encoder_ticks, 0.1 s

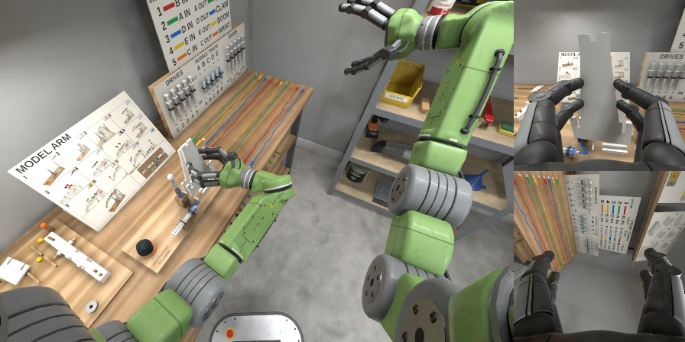R joints 26 29 65 39 98 -109 -16, 695 -247 513, 67 66 -34, 15 33 93, 126, tips 18 -74 147, 18 74 147, -18 74 147, -18 -74 147. L joints -37 -4 51 46 -43 -129 -139, 538 162 239, 41 91 -3, 91 -41 -3, 41, tips 19 27 146, 18 -30 146, -18 -32 146, -18 35 146. Torso joints 781. Base. Head -2 53. Camera 105 -2 769, 60 -2 -80, -3 -100 0
2342,2381,2783,2491,3159,804,1864,126,18,-74,147,18,74,147,-18,74,147,-18,-74,147,1630,2005,2631,2575,1558,581,466,41,19,27,146,18,-30,146,-18,-32,146,-18,35,146,781,0,0,2048,2031,2653

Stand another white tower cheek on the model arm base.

2341,2378,2787,2492,3160,802,1866,126,18,-74,147,18,74,147,-18,74,147,-18,-74,147,1659,2106,2547,2475,1529,648,501,26,19,20,144,18,-18,143,-18,-19,143,-18,21,144,781,0,0,2048,2031,2653
